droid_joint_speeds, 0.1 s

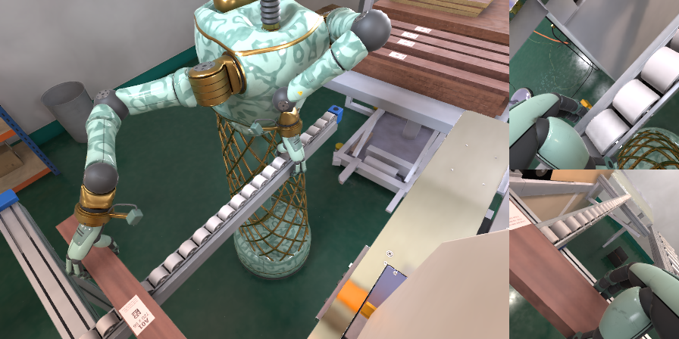R joints 101 128 78 110 -131 -73 66, 186 -562 933, 0 0 -100, 21 -98 0, 50, tips 12 9 105, 18 71 105, 3 71 105. L joints 118 -22 66 118 -88 -57 148, 184 -72 889, -44 -9 -89, -87 -18 45, 47, tips 13 -18 103, 18 -77 105, 3 -77 105. Torso joints 705. Camera 598 -413 1491, -56 33 -76, 58 81 -8

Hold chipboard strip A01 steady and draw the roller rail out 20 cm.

[0.00, -0.02, 0.00, 0.01, -0.01, -0.02, 0.02, 0.57, 0.000, 0.000, 0.000, 0.000, 0.000, 0.000, 0.000, 0.000, 0.000, -0.15, -0.06, 0.12, 0.03, -0.09, -0.20, 0.17, 0.60, 0.000, 0.000, 0.000, 0.000, 0.000, 0.000, 0.000, 0.000, 0.000, -0.001]
